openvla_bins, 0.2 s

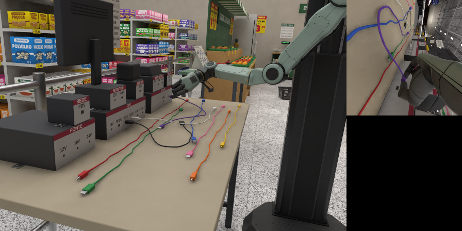R -7 -97 1479, -81 49 32, -27 17 -95, 2, tips 22 40 129, 25 69 131, 8 54 75, -14 52 67. Base. Camera 341, 4 -97 -25

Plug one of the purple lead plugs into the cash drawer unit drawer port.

126 133 130 123 130 129 1 128 128 128 128 128 128 128 128 128 128 128 128 128 128 128
